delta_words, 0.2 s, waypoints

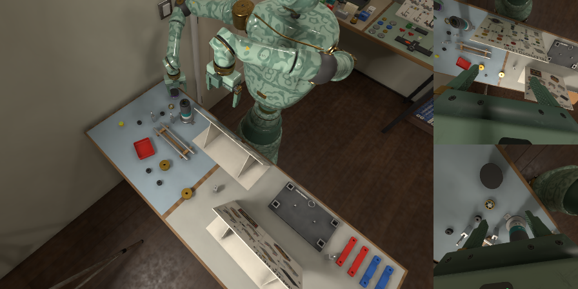R -202 1026 915, 1 100 0, 96 -1 28, 80. L 35 648 565, 0 100 0, 75 0 -66, 110. Base. Camera 1941, 2 87 49, 100 -2 0

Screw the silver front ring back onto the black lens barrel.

R left 20 down 26 away 39 cw 10 L right 0 B500500500
